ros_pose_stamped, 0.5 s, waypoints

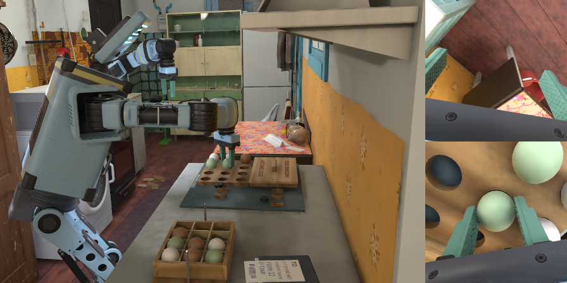R 537 -202 47, 1 -1 -100, -21 98 -1, 43. L 430 168 295, 0 0 -100, 0 100 0, 110. Base. Camera -148 -1580 540, 40 88 -25, 91 -42 -3
right_pose: {position: {x: 0.5368, y: -0.2016, z: 0.0474}, orientation: {x: -0.106, y: 0.994, z: -0.003, w: 0.003}}
right_gripper: {position: 0.0426}
left_pose: {position: {x: 0.4302, y: 0.1684, z: 0.2950}, orientation: {x: 0.000, y: -1.000, z: 0.000, w: 0.000}}
left_gripper: {position: 0.1100}
base: {forward: 0.0000, left: 0.0000, turn_left: 0.000}

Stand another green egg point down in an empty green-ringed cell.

right_pose: {position: {x: 0.5368, y: -0.2017, z: 0.0651}, orientation: {x: -0.106, y: 0.994, z: -0.004, w: 0.003}}
right_gripper: {position: 0.0380}
left_pose: {position: {x: 0.4300, y: 0.1682, z: 0.2952}, orientation: {x: 0.000, y: -1.000, z: 0.000, w: 0.000}}
